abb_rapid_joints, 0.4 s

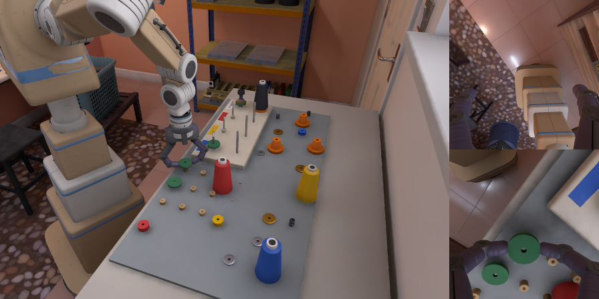R joints 0 112 -47 123 -38 -4 136, 166 -529 888, 0 0 -100, 91 -40 0, 35, tips 0 -26 130, 0 25 130. L joints 120 3 -121 74 -70 36 -111, 454 134 1057, 0 0 -100, 0 -100 0, 126, tips 0 75 146, 0 -74 147. Torso joints 548. Base. Camera -207 -1146 1480, 52 61 -60, 76 -65 0
T_ROB_R: MoveAbsJ [0.0,112.5,-47.5,123.2,-37.9,-3.6,135.5], vmax, fine, tool0;
T_ROB_R: g_MoveTo 34.5;
T_ROB_R: Set_thumb [0.0,-26.3,129.6];
T_ROB_R: Set_index [0.0,24.8,130.2];
T_ROB_L: MoveAbsJ [119.6,3.1,-121.3,73.6,-69.7,35.5,-111.3], vmax, fine, tool0;
T_ROB_L: g_MoveTo 126.1;
T_ROB_L: Set_thumb [0.0,74.6,146.0];
T_ROB_L: Set_index [0.0,-74.1,146.5];
Set_torso [547.6];
Set_base [0.0,0.0,0.0];

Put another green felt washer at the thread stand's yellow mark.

T_ROB_R: MoveAbsJ [-1.4,117.7,-33.9,128.6,-45.5,1.9,140.5], vmax, fine, tool0;
T_ROB_R: g_MoveTo 19.2;
T_ROB_R: Set_thumb [0.0,-23.8,128.9];
T_ROB_R: Set_index [0.0,22.6,129.5];
T_ROB_L: MoveAbsJ [119.4,3.1,-121.4,73.5,-69.6,35.4,-111.3], vmax, fine, tool0;
Set_torso [548.7];
